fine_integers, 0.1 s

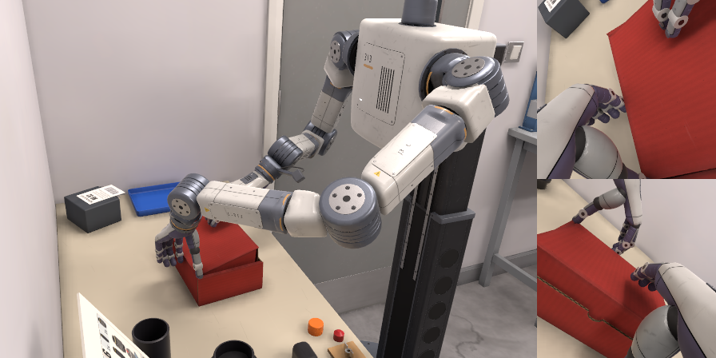R 421 -117 100, 24 4 -97, 96 16 24, 96, tips 15 -21 118, 21 115 119, 4 116 120, -12 116 116, -28 113 96. L 573 -5 77, -10 16 -98, -30 94 19, 85, tips 15 3 125, 23 -96 125, 4 -97 125, -12 -98 122, -28 -98 106. Base. Camera 754 904 710, -34 -84 -41, -93 36 4
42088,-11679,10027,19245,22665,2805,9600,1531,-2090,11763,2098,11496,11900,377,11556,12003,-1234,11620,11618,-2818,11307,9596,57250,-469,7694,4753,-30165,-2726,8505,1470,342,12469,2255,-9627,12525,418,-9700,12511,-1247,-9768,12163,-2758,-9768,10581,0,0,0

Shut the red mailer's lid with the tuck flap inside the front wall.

40912,-11928,8411,19305,22804,2584,9600,1506,-2123,11749,2093,11497,11857,386,11506,11977,-1228,11622,11613,-2827,11322,9606,57135,-351,6855,4638,-30185,-2417,6992,1341,-866,12580,2259,-9630,12625,414,-9718,12511,-1239,-9748,12133,-2824,-9855,10600,2,2,1
